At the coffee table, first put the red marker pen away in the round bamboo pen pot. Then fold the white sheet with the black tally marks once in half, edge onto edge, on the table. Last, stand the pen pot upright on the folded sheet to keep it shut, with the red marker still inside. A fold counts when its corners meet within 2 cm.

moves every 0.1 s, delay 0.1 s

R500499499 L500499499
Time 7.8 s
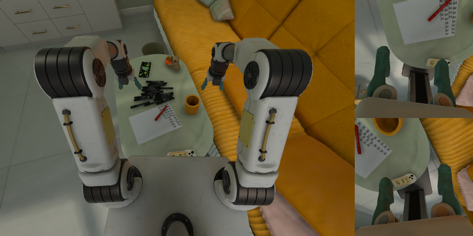C561 R542648371500600500600500498072e545556303 L446645371500600500600500497072e454554303

R500502499 L500502499
R500509499e500510501 L500509499e500510501
R500517499e500519501 L500517499e500519501
R500522500e500523501 L500522499e500523501
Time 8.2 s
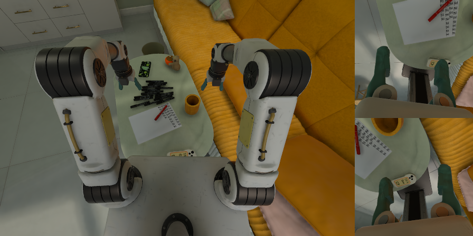C561 R542648371500600500600500498072e545556304 L446645371500600500600500497072e454554303

R500522500e500522501 L500522500e500522501
R500519499e500521500 L500519499e500521500
R501512499e500516499 L500511499e500516499
R501503499
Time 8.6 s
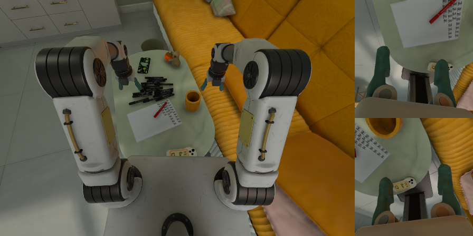C561 R542648371500600500600500498072e545556303 L446645371500600500600500497072e454554302

hold
hold
hold
hold
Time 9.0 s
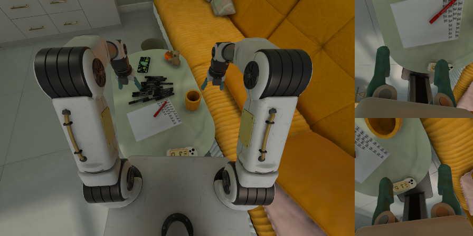C561 R542648371500600500600500498072e545556303 L446645371500600500600500497072e454554303

R508499496 L505507502500502500468
R518499492 L510516506500505500500
R531499488 L516528512500508500500
R540500484 L520538516501510500500
R544500482 L524544518501512500500
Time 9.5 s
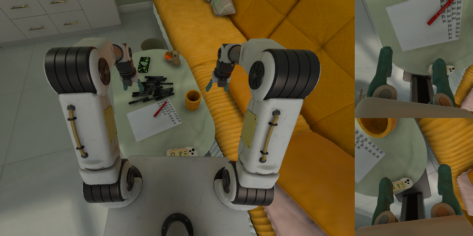C561 R551647368500600500600500497072e549554300 L451654375500600499599500489042e455560311

R543499482 L526547519501514500500
R533499487 L526547519501514500500
R522499491 L526547519501513500500
R510499495 L526548520501513500500
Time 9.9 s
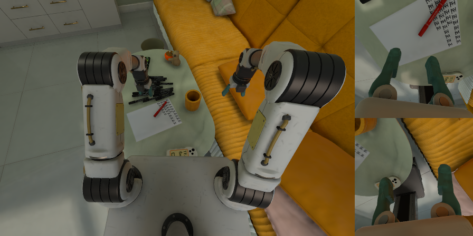C561 R566648362500600500600500497072e553553297 L460672382500600499596500472040e458571320

R503499498 L526548520501514500500
L524546519501513500500
L524545517501511499500
L521542515501508499500
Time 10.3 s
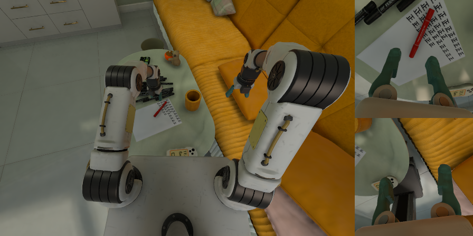C561 R569648361500600500600500497072e553552296 L473695391500600499588500452040e463597331

L516537512502505500500
L512530509
L508521506
L504511503
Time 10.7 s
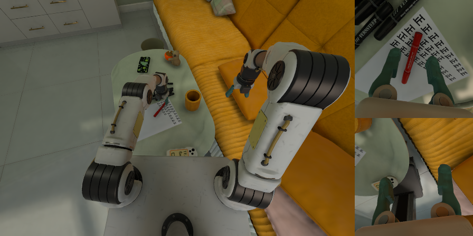C561 R569648361500600500600500497072e553552296 L479710396500600499585500447040e467615332

L501503501
hold
hold
L499499499500500500500
hold
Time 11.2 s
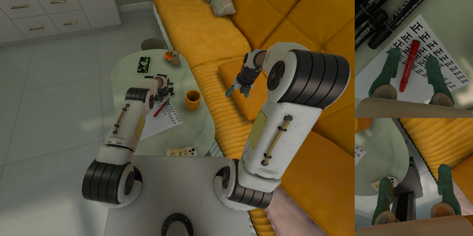C561 R569648361500600500600500497072e553552296 L480712397500600500585500447040e467616332

R500499498
hold
R499498499
hold
hold
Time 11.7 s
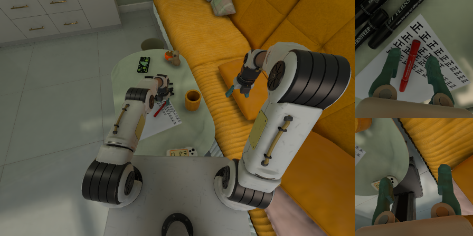C561 R569647361500600500600500497072e553552296 L480712397500600500585500447040e467616332

hold
L500501500
L501504500
L501505500500501500500
L501505500
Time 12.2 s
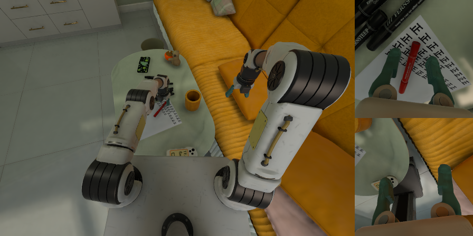C561 R569647361500600500600500497072e553552296 L480713397500600500584500446040e467619332

L500505499
L500504499
L500505499
L500505499
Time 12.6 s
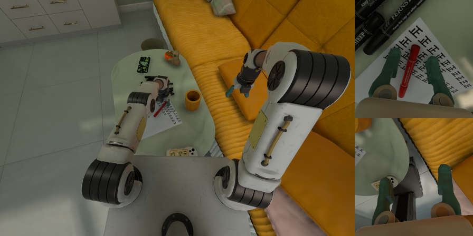C561 R569647361500600500600500497072e553552296 L480716397500600500584500446040e467623331

L499505499
L499505499
L500504499
L500499499
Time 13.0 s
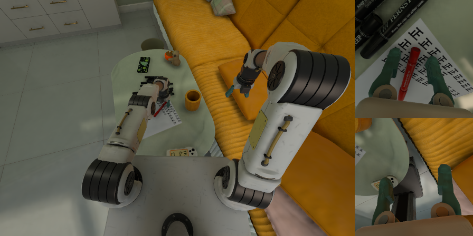C561 R569647361500600500600500497072e553552297 L480717398500600500584500446040e467626331

hold
hold
hold
hold
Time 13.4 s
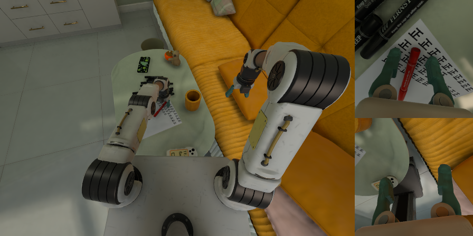C561 R569647361500600500600500497072e553552296 L480717397500600500584500446040e467625331

hold
L499498498
L499497498500500500490
L500497499500500500490
L500498499500500500460
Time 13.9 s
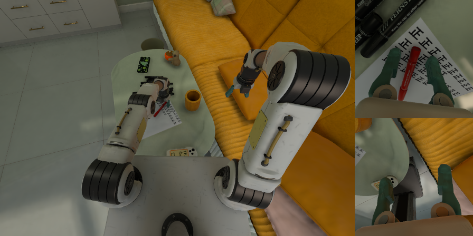C561 R569647361500600500600500497072e553552296 L480717397500600500584500446040e467624331

hold
hold
hold
hold
